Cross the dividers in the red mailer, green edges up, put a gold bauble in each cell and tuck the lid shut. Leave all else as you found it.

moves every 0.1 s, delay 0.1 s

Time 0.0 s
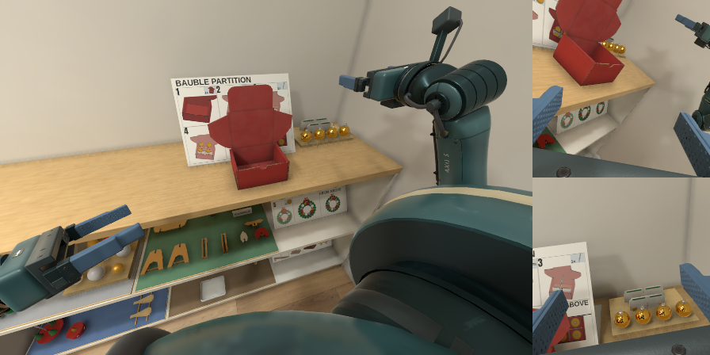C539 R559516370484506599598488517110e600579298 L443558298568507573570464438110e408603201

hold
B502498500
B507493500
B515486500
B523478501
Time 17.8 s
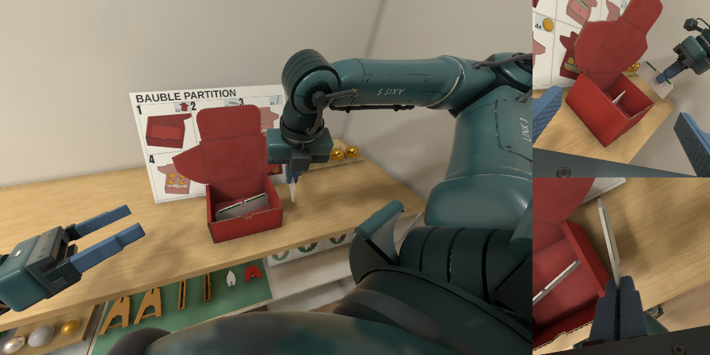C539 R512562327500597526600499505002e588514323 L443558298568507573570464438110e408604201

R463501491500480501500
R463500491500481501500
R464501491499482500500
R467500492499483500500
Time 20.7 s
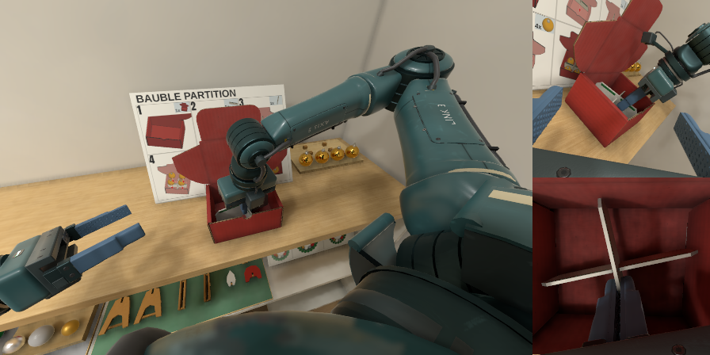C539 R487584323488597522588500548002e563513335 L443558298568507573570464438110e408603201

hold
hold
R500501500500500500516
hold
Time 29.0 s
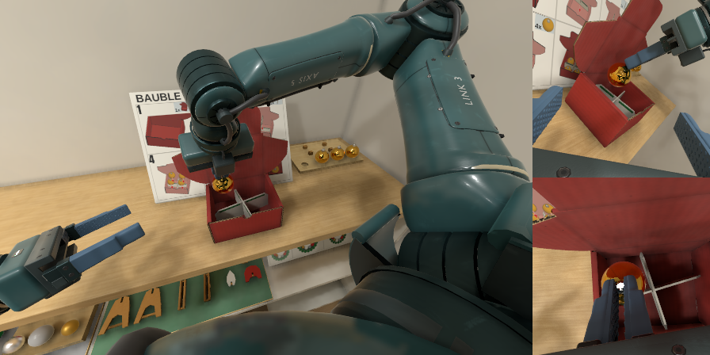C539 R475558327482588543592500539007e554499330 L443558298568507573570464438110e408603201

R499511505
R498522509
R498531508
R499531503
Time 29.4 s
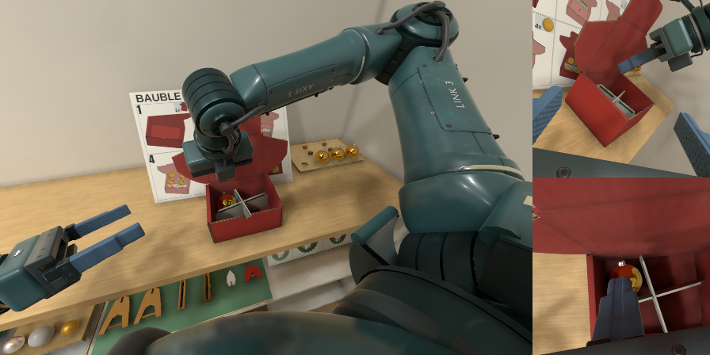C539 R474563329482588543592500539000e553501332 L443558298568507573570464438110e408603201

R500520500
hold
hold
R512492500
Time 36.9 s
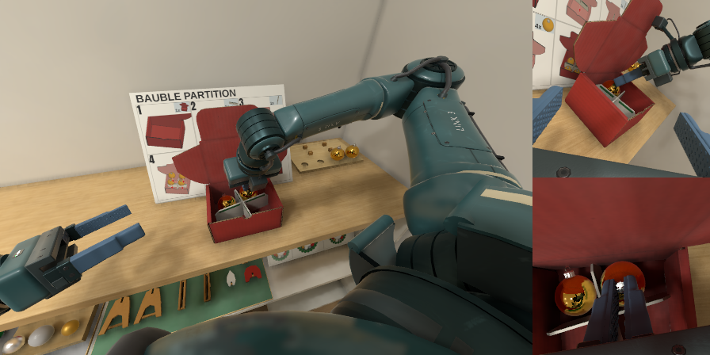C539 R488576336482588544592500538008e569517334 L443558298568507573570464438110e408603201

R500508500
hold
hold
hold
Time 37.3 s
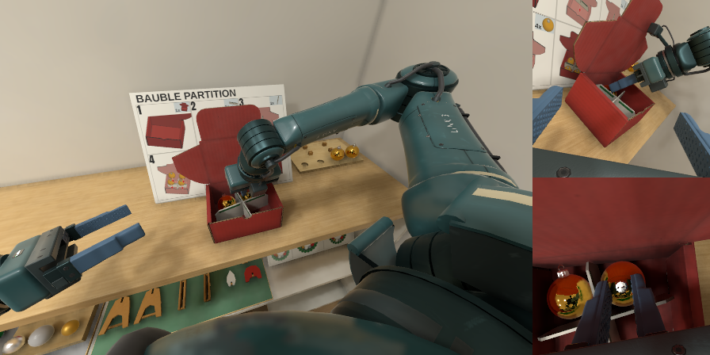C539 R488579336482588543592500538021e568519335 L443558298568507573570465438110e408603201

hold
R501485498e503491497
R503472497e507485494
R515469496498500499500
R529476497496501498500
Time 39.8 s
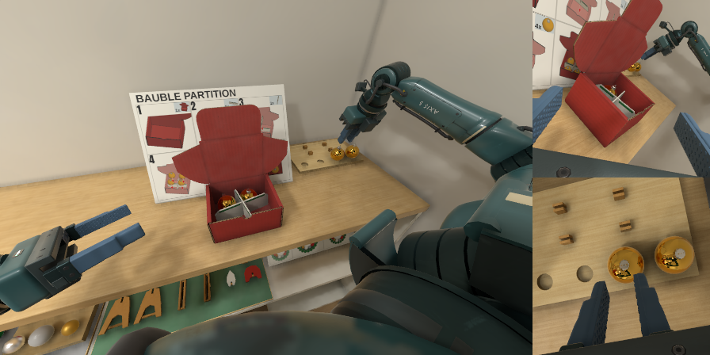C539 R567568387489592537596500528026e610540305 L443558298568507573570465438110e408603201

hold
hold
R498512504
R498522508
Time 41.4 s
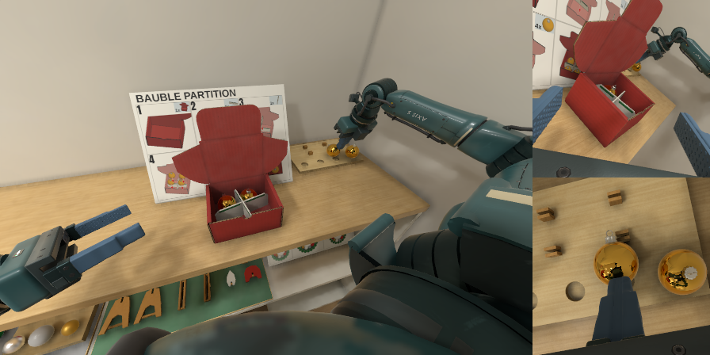C539 R567577391489592538596500528000e609539306 L443558298568507573570464438110e408603201

hold
hold
hold
hold
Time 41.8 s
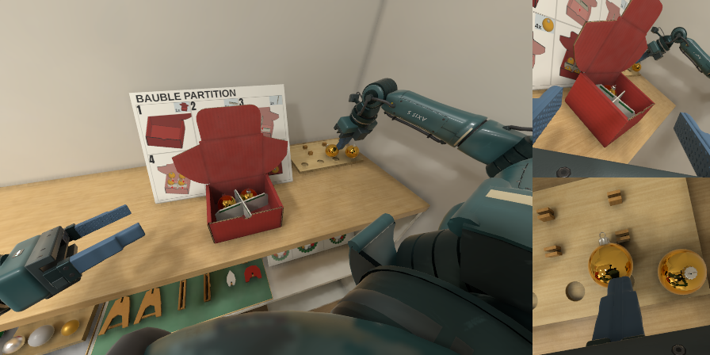C539 R567577391489592538596500528000e609539306 L443558298568507573570464438110e408603201

hold
hold
hold
hold
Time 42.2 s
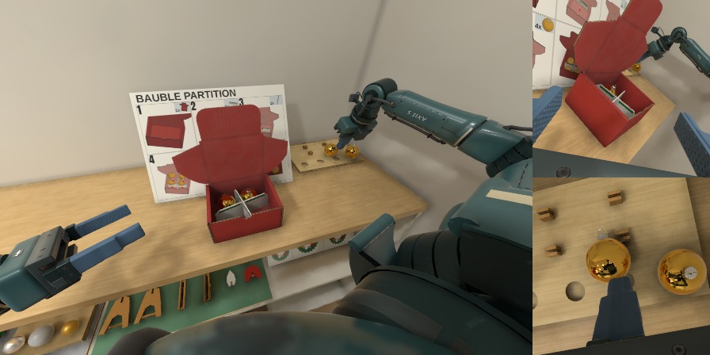C539 R567577391489592538596500528000e609539306 L443558298568507573570464438110e408603201

hold
hold
hold
hold
R499499502500493500540
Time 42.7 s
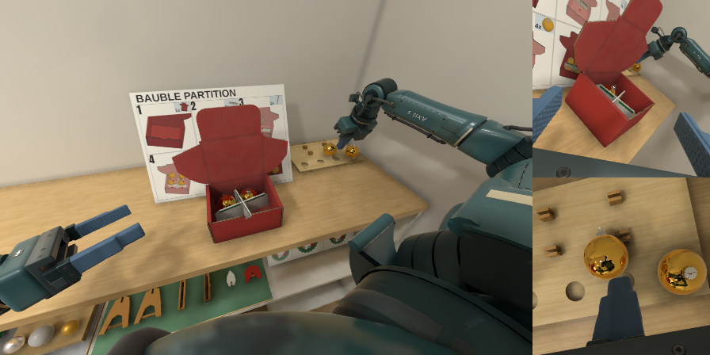C539 R567577391489592538596500528000e609539306 L443558298568507573570464438110e408603201

R497497505499485500540
R496496506498482499540
R496496506498481499540
R496496505498481499540
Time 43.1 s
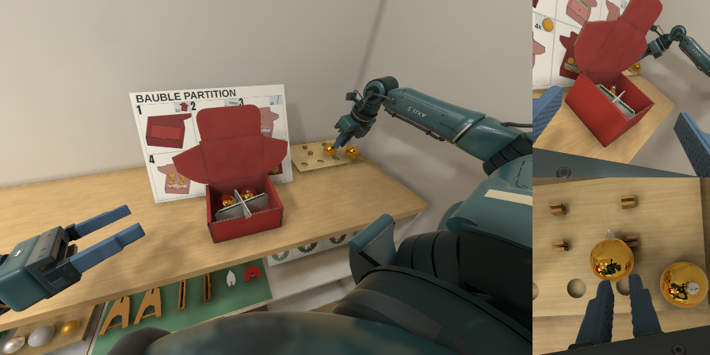C539 R566576393484593534590500544021e608537308 L443558298568507573570464438110e408603201

R496496505498481499533
R496496505499482499500
R497497505499484499500
R499498503499490500500
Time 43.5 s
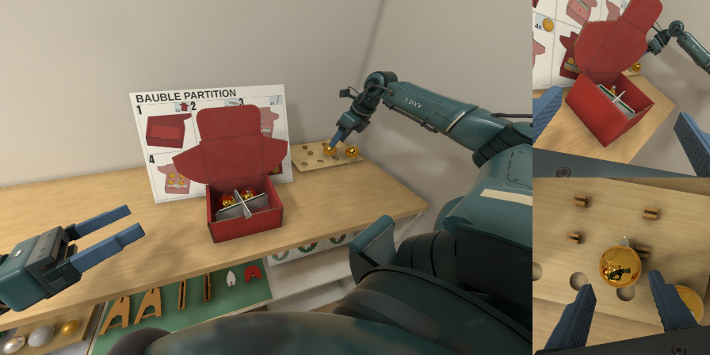C539 R564575395477594527575500566057e605535312 L443558298568507573570464438110e408603201

hold
hold
R499500500500500500500
R499501501
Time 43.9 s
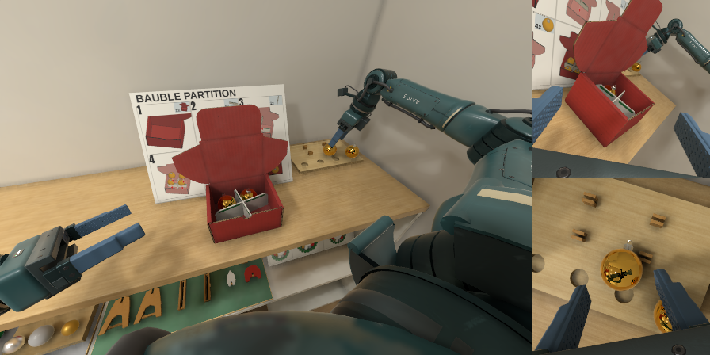C539 R564574396475594524569500573063e603534314 L443558298568507573570464438110e408603201

R498508502
R497515503
R496518504
R496516504
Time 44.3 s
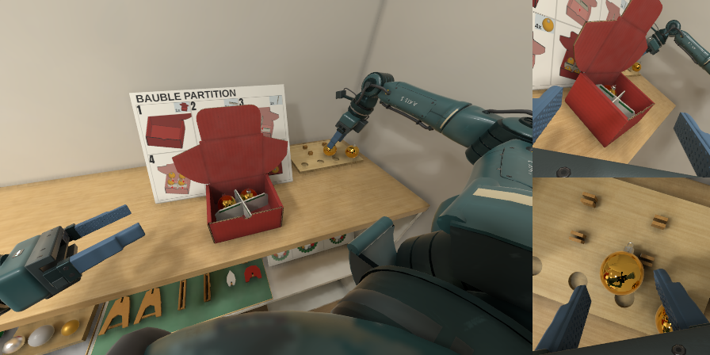C539 R563577397475594523568500573063e603534314 L443558298568507573570464438110e408603201

R496515504
R497513503
R498509502
hold
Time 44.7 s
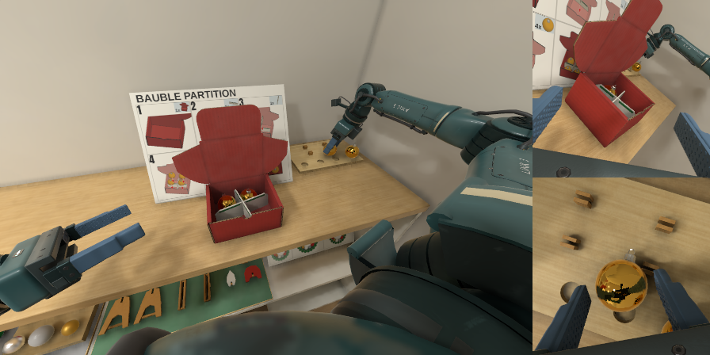C539 R561584398475594523569500573063e602535315 L443558298568507573570464438110e408603201

hold
R500500500500500500482
hold
hold
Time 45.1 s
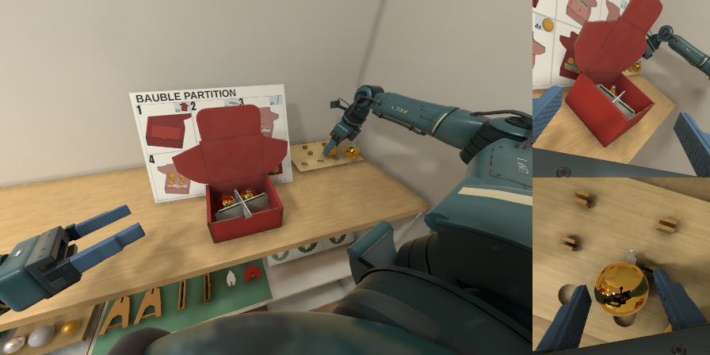C539 R561585398475594523569500573058e602535316 L443558298568507573570464438110e408603201

hold
hold
hold
R500500500500500500496
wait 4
R499487495500501499500
R498475488499502499500
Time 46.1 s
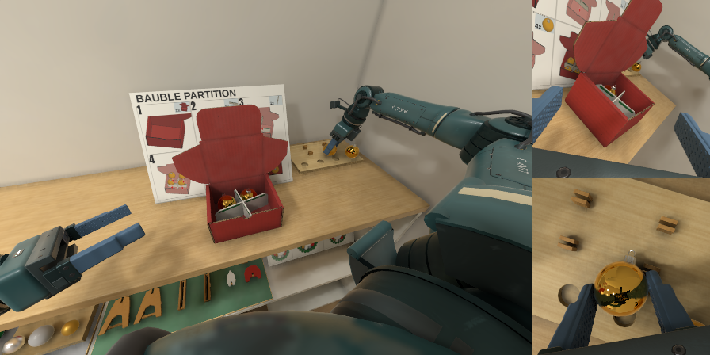C539 R561584398475594523569500573048e602535316 L443558298568507573570464438110e408603201

R496468473499504499500
R494470461498506499500
R489474453497508498500
R483480451496508498500
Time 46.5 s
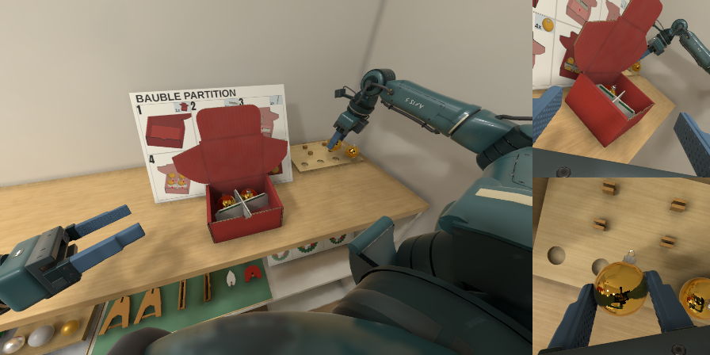C539 R559572386478595524573500568048e606536310 L443558298568507573570465438110e408603201

R477488451497507498500
R472494451497507499500
R470496451497507499500
R470497451497507499500
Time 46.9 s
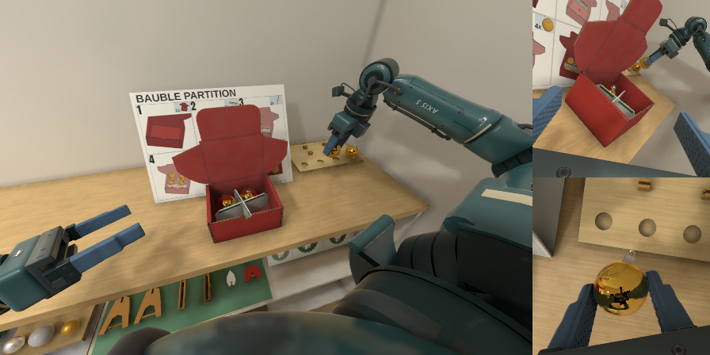C539 R549567366483596523580500559048e610538305 L443558298568507573570464438110e408603201

R470497451497506499500
R468497452496506499500
R464497454496507498500
R460498458497507498500
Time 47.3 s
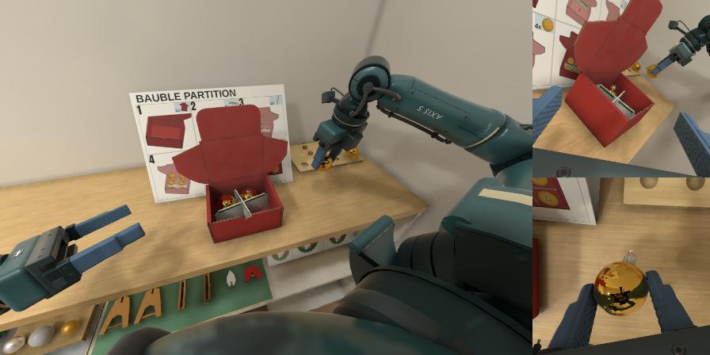C539 R536565346487597521586501551048e609537306 L443558298568507573570465438110e408603201

R457499462497507499500e473477530
R454499467497507499500e467470533
R451500472497506499500
R448501475498506498500
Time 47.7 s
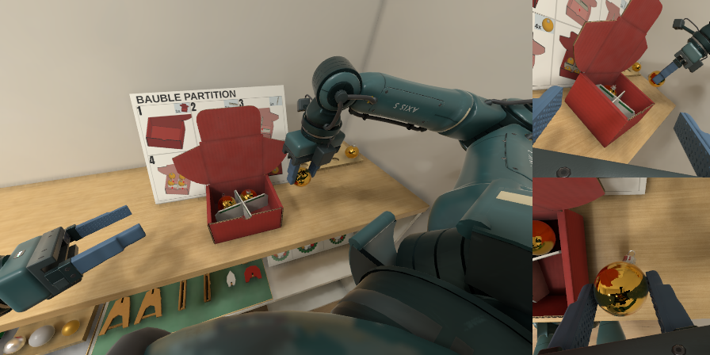C539 R518565331491598518591500542048e599528318 L443559298568507573570465438110e408603201

R447501478497506499500
R447501478497506499500
R447500479498507500500e437475518
R449501480498506500500e439477511
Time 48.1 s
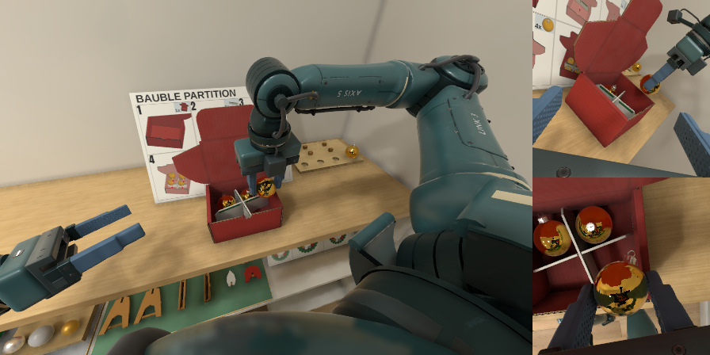C539 R496565322495599516594499534048e575516332 L443558298568507573570464438110e408603201

R457500483498505500500
R468501487498504500500
R482500493499502500500
R493500498
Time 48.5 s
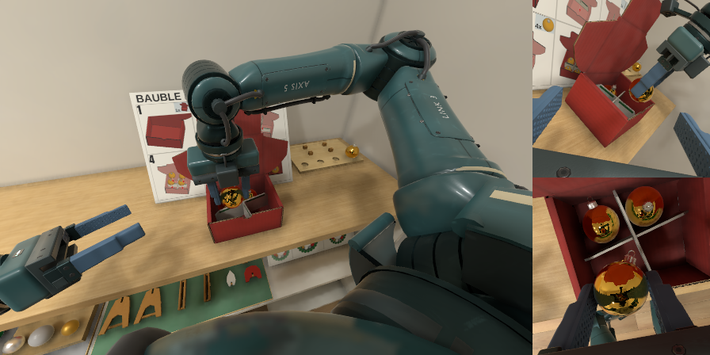C539 R480565316497599514596499527048e553509335 L443558298568507573570465438110e408603201

hold
hold
R500509500
R500518500
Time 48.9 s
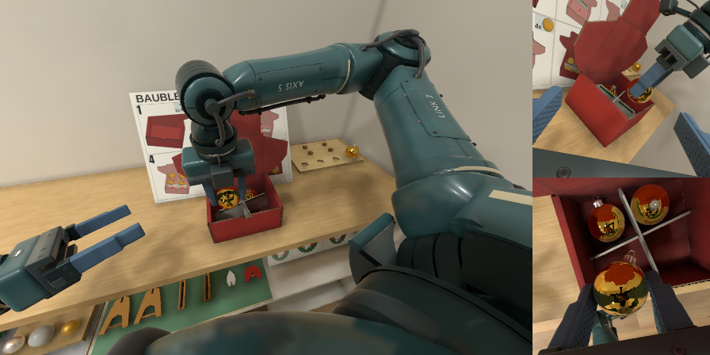C539 R479565316497599514596499527048e551508335 L443558298568507573570464438110e408603201

R501524500
R501524500
R501525499
R500524500
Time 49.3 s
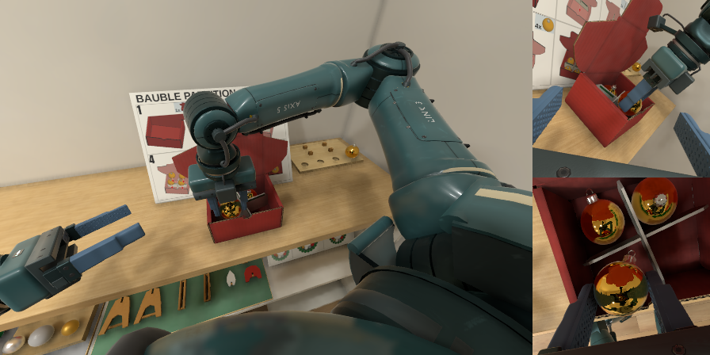C539 R480575316497599513596499527048e550512337 L443558298568507573570464438110e408603201

R500522500
R500519500
R500516500
R500512500500500500510
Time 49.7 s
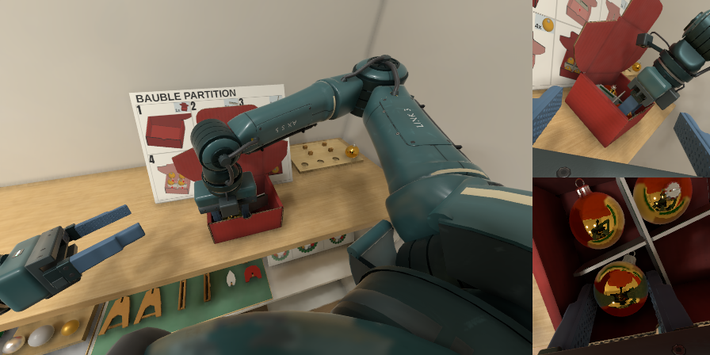C539 R480584316497599513596499527048e549517338 L443558298568507573570464438110e408603201

R500507499500500500504
hold
R500500500
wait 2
R500490500
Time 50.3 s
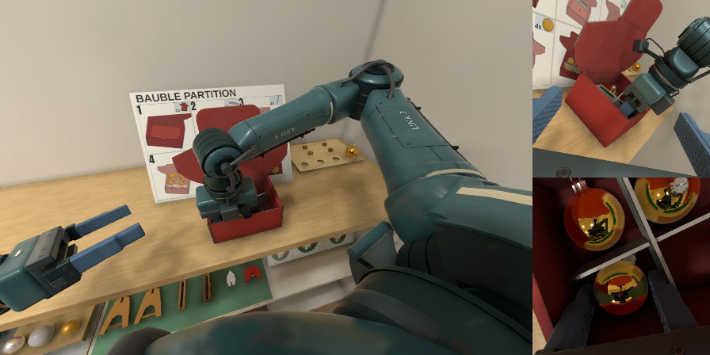C539 R480587315497599513596499527052e548518339 L443558298568507573570464438110e408603201

R500480500
R500474500e503485495
R501474501
R505471502
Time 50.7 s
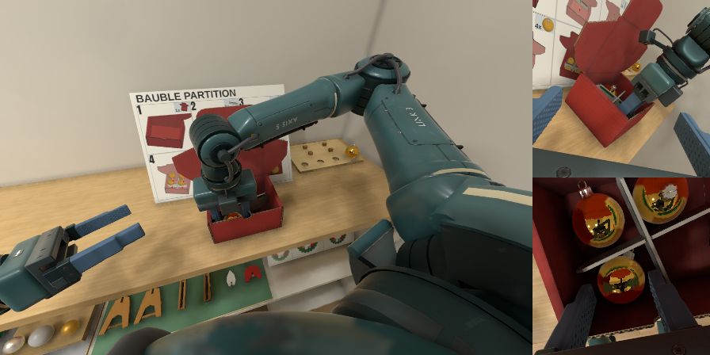C539 R480580315497599513596499527052e549515338 L443558298568507573570464438110e408603201

R512468504501500500473
R525474510502500501500
R537484516503501501500
R546494519504502501500
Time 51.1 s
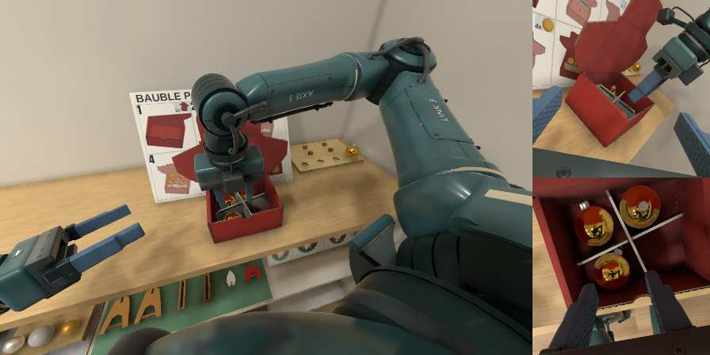C539 R485568317496599515596499527043e557511335 L443558298568507573570464438110e408603201

R549498520505502501500
R550499521506502501500e558519480
R550499522506502501500e557521474
R549499524505501501500
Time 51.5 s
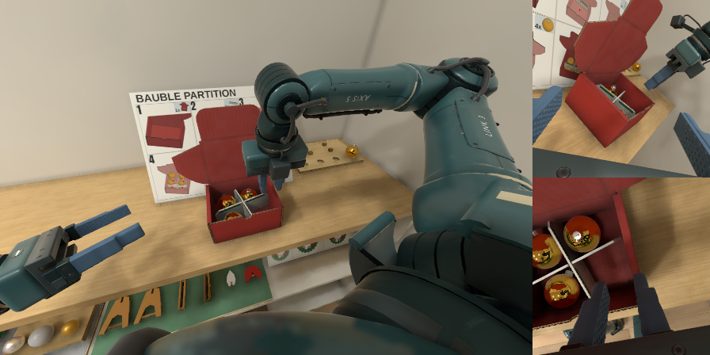C539 R505566325495597522597500525025e581518329 L443558298568507573570464438110e408603201

R548500525504501501500
R546500528503502501500
R544500531503502500500
R542501535501502500500
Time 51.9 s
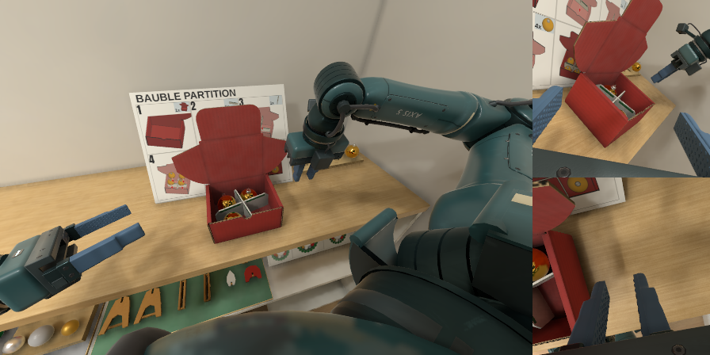C539 R524566336493596528597501523025e601530316 L443558298568507573570464438110e408603201

R539502536500502500500
R538502538500502499500
R538501540500502499500
R537501539499502499500
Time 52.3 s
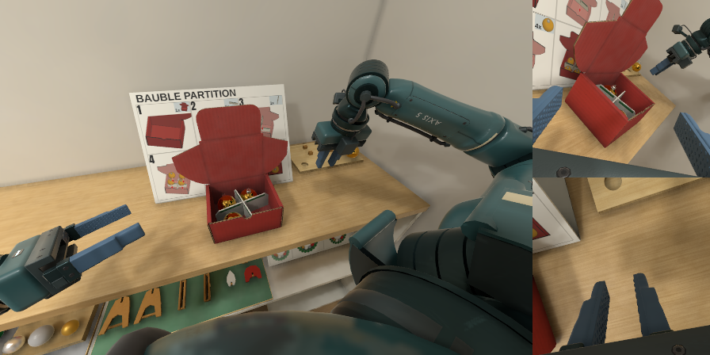C539 R542566351494596529598501520025e610538305 L443558298568507573570464438110e408603201

R537501540
R536501539500502500500
R537501540500502500500
R537502540499502499500
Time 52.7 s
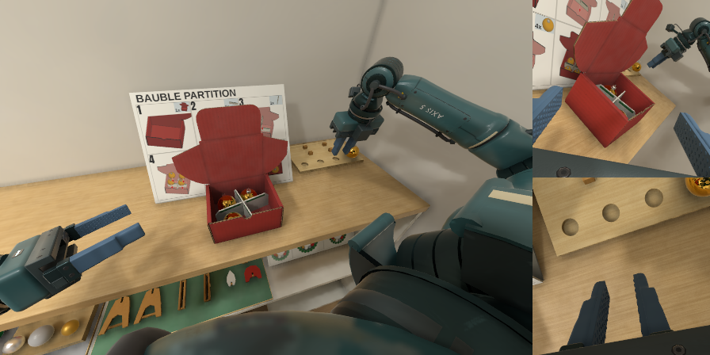C539 R557567367495596527598501518025e611540303 L443558298568507573570464438110e408603201

R536501540499502499500
R535501539500502499500
R535501538500502500500
R529501533
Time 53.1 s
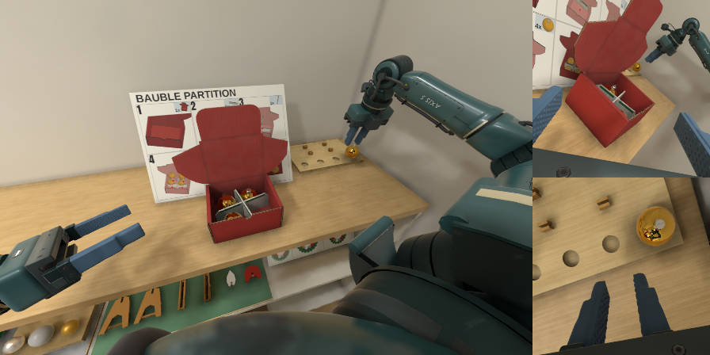C539 R573568383496597526599500515025e609538306 L443558298568507573570464438110e408603201

R521500524501501499500
R511499514501501499500
hold
hold
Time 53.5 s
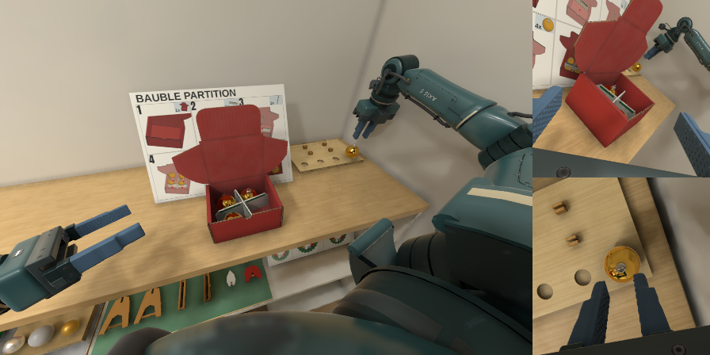C539 R583568393496597525599500514025e606536310 L443558298568507573570464438110e408603201

hold
hold
hold
R499512503
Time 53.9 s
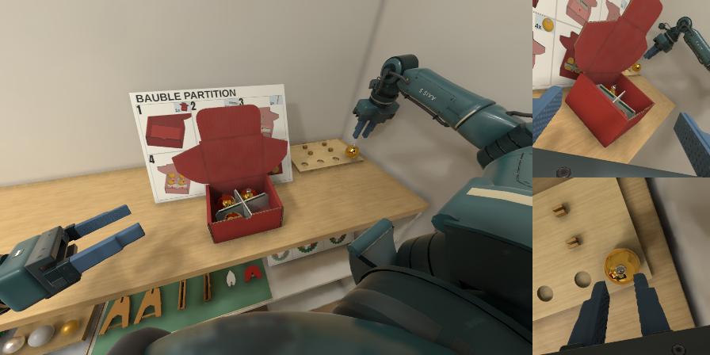C539 R583568393497597526599500513025e606535310 L443558298568507573570464438110e408603201

R499523506
R500526506
R500519505
R500510502
